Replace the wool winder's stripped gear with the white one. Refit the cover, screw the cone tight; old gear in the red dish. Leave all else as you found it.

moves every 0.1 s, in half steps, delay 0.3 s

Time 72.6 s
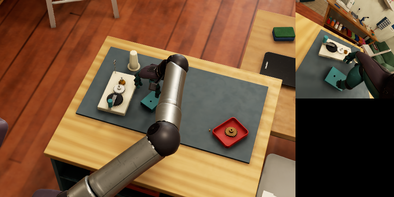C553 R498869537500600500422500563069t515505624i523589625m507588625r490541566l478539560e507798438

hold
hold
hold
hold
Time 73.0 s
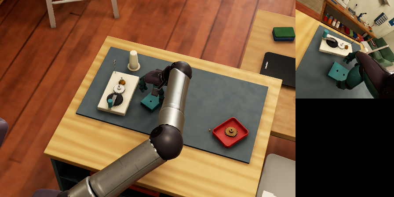C553 R501873536500600500425500567069t515505624i523589625m507588625r490541566l478539560e509800436

hold
hold
hold
hold
R498500498
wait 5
R500512498
R500526500
R500540500
R498546500
R498542498
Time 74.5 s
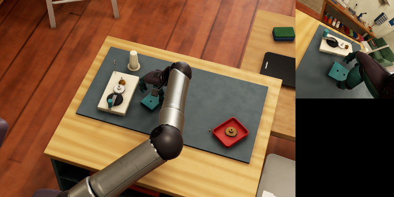C553 R501875536500600500426500567069t515505624i523589625m507588625r490541566l478539560e510801436

R498534498500502500500t500507500i500494500m500494500
Rt500513500i500487500m500488500
Rt500513500i500488500m500488500
R500500498500500500500t500502500i500499500m499500500
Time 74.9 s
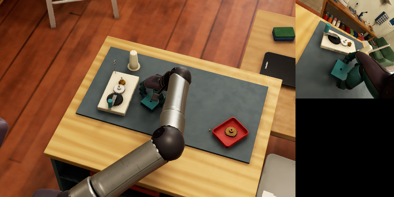C553 R501881537500600500425500567068t515505624i523588625m507588625r490541566l478539560e510803437

Rt500510499i500499500m500499499r500500498l501500498
Rt501518498i499495500m500495499r500500497
Rt501520497i499491499m500491498l501500497
R498500498t501521497i499488499m500489498r500500497
Rm500488498r500500497l501500497
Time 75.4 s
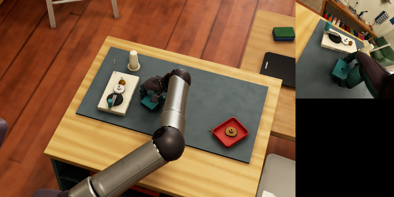C553 R501883537500600500426500567056t515511624i524582625m506582625r490541566l479539559e511804438

hold
R498496498r500500497l500500498
R498480498500498500500l500500498
R494458499500494500500
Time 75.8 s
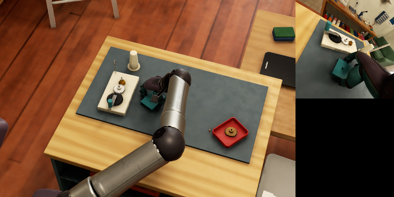C553 R501883537500600500426500567054t515513624i523581625m507582625r490540561l479539555e511804438

R479428508500484500500r500501497l500501498
R459410517500476500500
R432408528500468500500
R414418536500464500500
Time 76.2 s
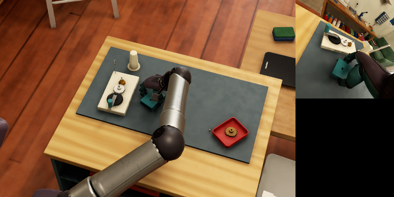C553 R501879537500600500425500566054t515513624i523581625m507582625r490540559l479539553e510803437

R397434544500462500500t502521497r500501499l500501499
R389452548500462500500
R389478548500466500500
R400500541500470500500r499501499l500501500
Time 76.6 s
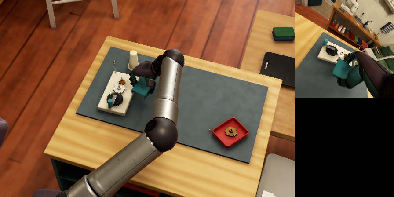C553 R488864543500600500413500549054t515513624i523581625m507582625r490541557l478540552e504799445

R427520530500478500500
R457528517500486500500
R481524506
hold
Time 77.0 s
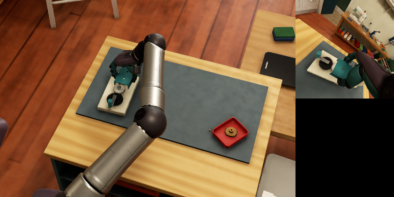C553 R472862550500600500406500533054t516513624i523581625m507581625r490542556l478542551e497802457

R498504498
hold
hold
hold
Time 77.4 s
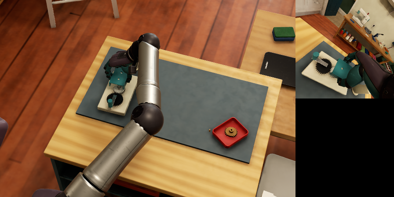C553 R470866551500600500405500530054t516513624i523581625m507581625r489542556l478542551e496804459

hold
R499512496502498500500e508514500
R499524496
R499536496
R500538498
R500534498
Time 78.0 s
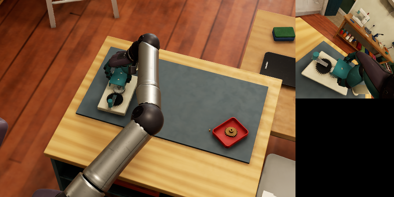C553 R469867551500600500405500530054t516513624i523581625m507581625r489542556l478542551e497805458

R500530498
R500526498
R500524498
R500516498
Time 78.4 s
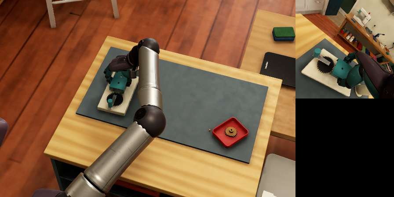C553 R469873551500600500404500530054t516513624i523581625m507581625r489542556l478542551e498808459

hold
hold
hold
Rt500516498i500492499m499492499
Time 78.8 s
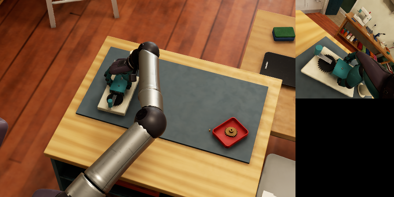C553 R469876551500600500404500530054t516513624i523581625m507581625r489542556l478542551e498809459

R500498498t500505500i500497500m500497500
Rt500499500i500501500m500501500
Rt500497500i500503500m500503500
Rt500495500i500505500m500505500
Rt500494500i500506500m500506500r500500503l501498502
Rt500496500i500504500m500503500r500499504l500499503
Ri500501500r501498507l501498506
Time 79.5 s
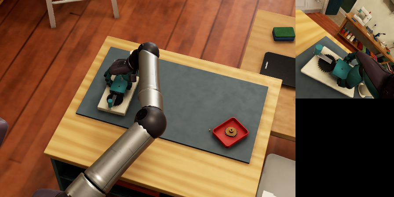C553 R469877551500600500404500530060t516509624i524584625m507585625r489542556l478542551e498809459

R500486498r500500504l500500504
R499466496r500500503l500500502
R502442500500508500500t499511500i500489500m500489500r500499504l501499503
R503420505500520500500t500506500i500498500m500498500r500499503
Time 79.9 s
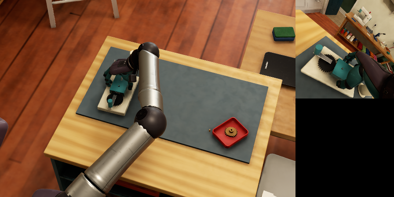C553 R469876551500600500404500530067t516505624i524588626m507588625r490541562l478540556e498809459

R508408517500532500500i500497500m500497500
R512408530500540500500t500503500i500495500m500495500l500500501
R518418545500544500500t500504500i500495500m500495500
R522432557500546500500i500495500m500495500
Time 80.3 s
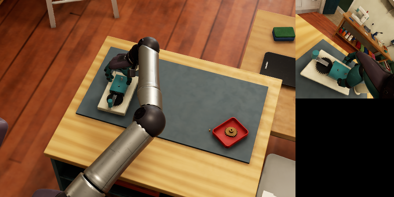C553 R470865552500600500407500538056t515512624i524583626m507583625r490540566l479539559e497803457

R526446566500546500500t500503500
R529458572500546500500t500510499i499494499m500494499r500500498l500501498
R531472577502546500500t500503500i500498500m500498500r501500500l501500500
R531486581502546500500t500499500i500501500m500501500r500500501
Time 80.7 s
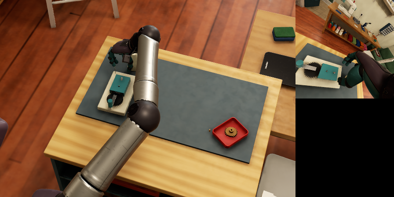C553 R473854561500600500420500560047t515516624i524577626m507577625r490540566l479539560e492799459

R534504583502546500500l500500501
R532522583502546500500
R527540568502540500500
R518550547502532500500
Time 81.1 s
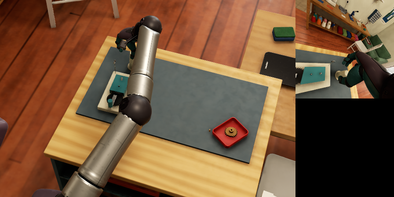C553 R478851572500600500435500576042t515519624i524576625m507576625r490540566l479539559e487801465

R511544524502520500500
hold
hold
R502504498500502500500
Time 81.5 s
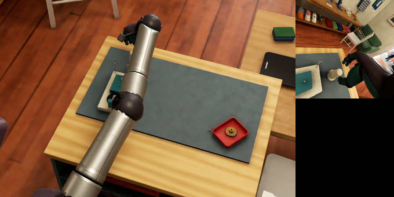C553 R482858583500600500454500589045t515517624i524577625m507577625r490540566l478539560e481809473

hold
hold
hold
hold
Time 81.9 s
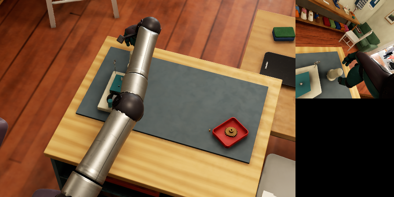C553 R483859584500600500456500590045t515517624i524577625m507577625r490540566l478539560e481810473

hold
hold
R501498496
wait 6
R499512496
R499526496500502498500
R499542496
R500548498t500504500i500495500m500495500
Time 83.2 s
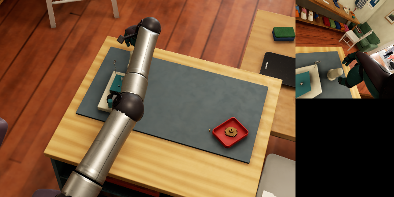C553 R483860584500600500456500590045t515517624i524577625m507577625r490540566l478539560e481810473

R499548496t500510499i500495499m500495499r500500499l501500499
R500542498t500505500i500496500m500496500r500500499l501500500
R500526498t500506500i500495500m500495500r500499500
Rr500500501
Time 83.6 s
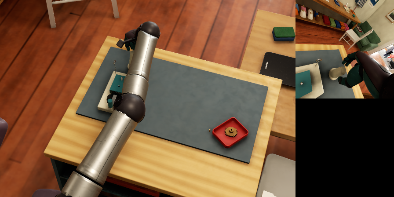C553 R483867584500600500457500590038t515521624i524573625m507573625r490540566l479539559e483811473

Ri500495500m500495500
Rt500498500i500495500m500495500
Rt500508498i500496499m500496499r500500499
Rt502523493i499491497m499491496r500500497l500500498
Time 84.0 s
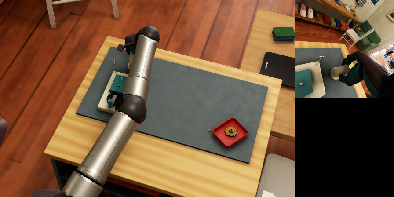C553 R483870584500600500457500590028t515525624i524569625m507569625r490540566l479539559e483812473

Rt504536486i498486495m499486494
Rt504535485i498485494m499485493r500500497l501500497
R499488494500496500500t504534486i497483495m499483493r500500497
R498468492500488500500t503533487r500500497l501500497
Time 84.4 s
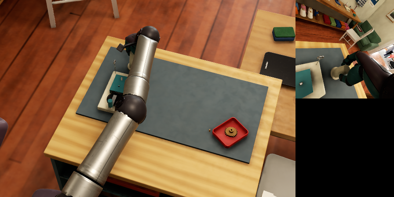C553 R483871584500600500457500590024t515527624i524566625m506567625r490540565l479539558e483812473

R497450486500476500500t503531488i498484495m500484494r500500497
R494442479500464500500t502527489i499485495m501486494r500500497l500500498
R488444470500456500500t502523492i499487496m501488495r500501497l500500498
R484448464500454502500t501520494i498489497m500490496l500500498
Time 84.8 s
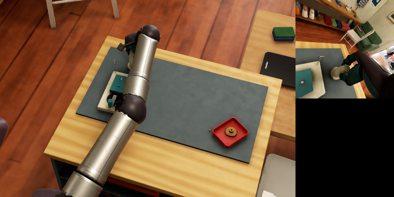C553 R482868583501600500454500589023t516529624i523567625m505567625r490540561l479539555e483812473

R483454459500452502500t501518495i498491498m499491497r500501498l500501498
R485458456500452500500t501516495i498492498m499492497
R482462455500450500500t501516495r500501498
R482464455500450500500t501515496i499492498m500493497l500501499
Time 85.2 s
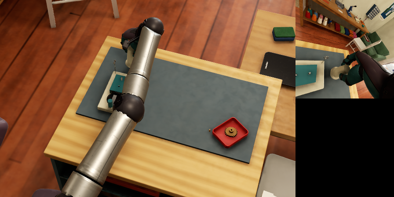C553 R480859578500600500432500573024t515528624i524566625m506567625r490541558l479540553e481813475

R480468453498450500500t501518495i499491498m500491497r499501499
R480472451498450500500t502521493i499489497m500490496r499502499l500501499
R479474447498450500500t502522493
R478478445498450500500t502523493i498488497m500488496
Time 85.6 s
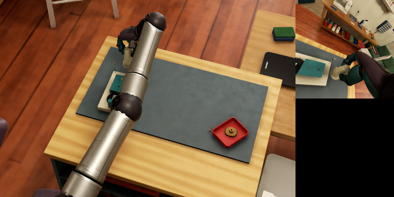C553 R478853572501600501414500551024t515527624i524566625m506567625r490542556l478541551e479814477

R478484441500452500500
R477496439500452500500
R480510445500456500500t501521494i499489497m500489496
R485526458498462500500t501519494i499490497m500490496
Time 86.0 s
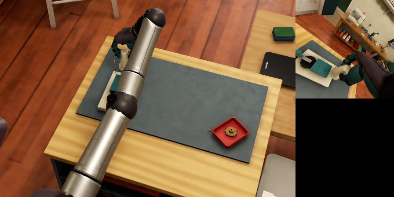C553 R474849564501600500403500525023t515528624i524566626m506566625r490543556l478542551e476814478

R491530475498474500500t501517495i499491497m500491497
Rt501516495m500492497
R498510492500494500500t501516496i498492498
hold
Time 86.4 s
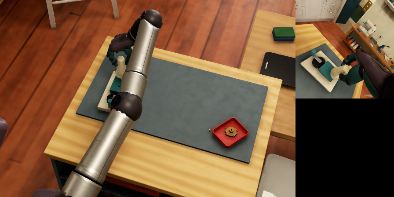C553 R471852557501600500400501504024t515527624i524566625m506566625r490543556l478542551e480811475

Rt501517495
hold
hold
hold
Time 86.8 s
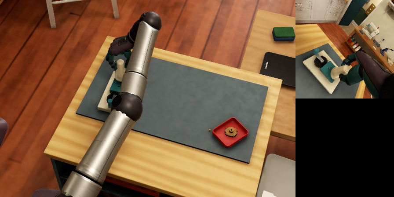C553 R471854557501600500400501501024t515527624i524566626m506566625r490543556l478542551e480811475

R499508496500500502500e507514503
R499518496e513516501
R501524496
R501522496
R502522498
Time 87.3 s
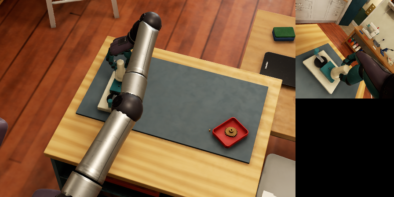C553 R471855557500600500400500501024t515527624i524566626m506566625r490543556l478542551e481812474

R502520498498500500500t502520495i499489497m500490497
Rt502523493i498488496m500489496
Rt503525492m499488496
hold
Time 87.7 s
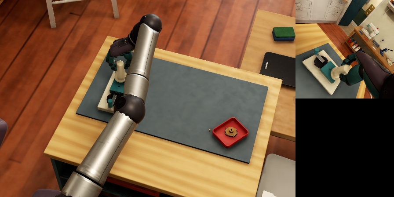C553 R471856557499600501400499501024t515528624i524566625m506567625r490543556l478542551e482813474

Ri499487497
R502512498t503527490i499486496m500487495
R502498500
R502492500t503526491i498487496
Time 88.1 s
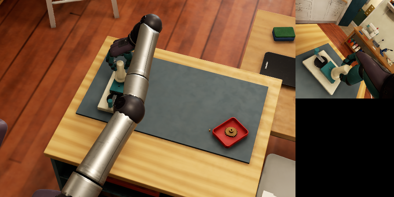C553 R471856557499600500400499501023t514528624i523566625m505566625r490543556l478542551e482813474

R502492498
R501492496t503524492i498488496m500488496
Rt502522493i498489497m500489496
Rt502520494i498490497m500490497
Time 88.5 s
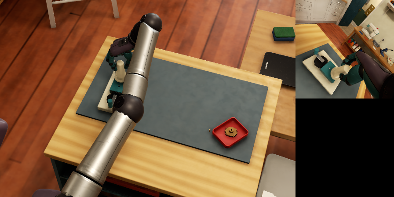C553 R471855557499600500400499501023t515528624i524566625m506566625r490543556l478542551e481813475

Rt502519495i498491498
Rt502518495m500491497
Rt502517495i499492498
Rt502516496m500492497
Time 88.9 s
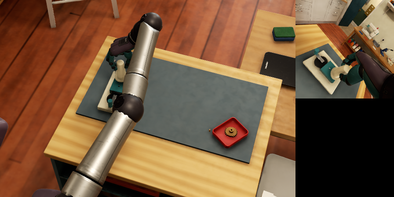C553 R471855557499600500400499501024t515528624i524566625m506567625r490543556l478542551e481813475

Rt501515496i499493498
Rt501514496m500493497
hold
hold
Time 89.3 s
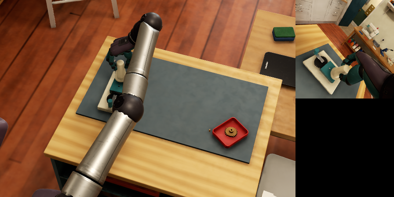C553 R471854557499600500400499501024t515527624i524566626m506567625r490543556l478542551e481813475

Rt501516496m500492498
R501500496t501518495i499492498m500491497
R501502496
hold
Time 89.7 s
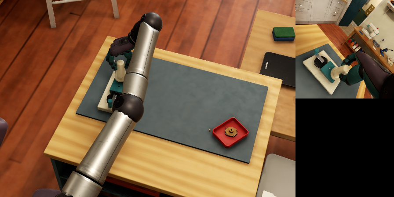C553 R471854557499600500400499501024t515527624i524566626m506567625r490543556l478542551e481813475

R499502496t502517495
R499502496
R499504496
hold
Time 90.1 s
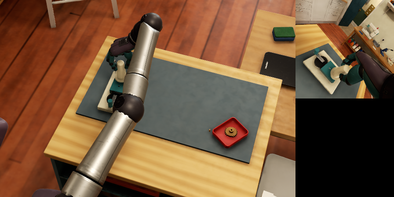C553 R471855557499600500400499501024t515527624i525566626m506567625r490543556l478542551e481813475

R500504498t501516496i498493498m499492497
R500504498
hold
hold
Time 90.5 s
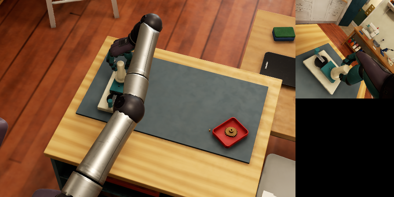C553 R471856557499600500400499501024t515527624i524566626m506567625r490543556l478542551e482813474

hold
R501504496
R501508496
R501510496
R499508496
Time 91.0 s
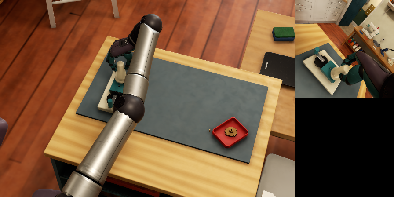C553 R471856557500600500400500501024t515527624i524566626m505567625r490543556l478542551e482813475

hold
hold
hold
R498502498500510500500
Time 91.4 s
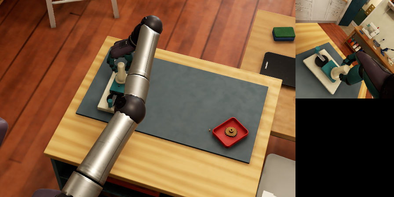C553 R472858557499600500400499501024t515527624i524566625m505566625r490543556l478542551e483813474

R498502498500526500500
R498500498500556500500
R498500498500584500500t501517495
R498500498500608500500
R498500498502620500500
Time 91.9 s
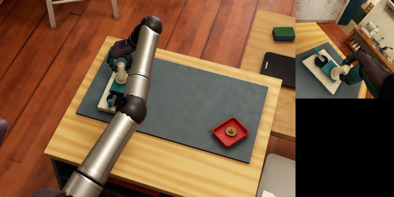C553 R471858557500600500400500509024t515527624i524566625m505566625r490543556l478542551e487810470

R500500498502628500500
R500500498502630502500t501519494m500492497
R500502498502632502500
R500504498502632500500
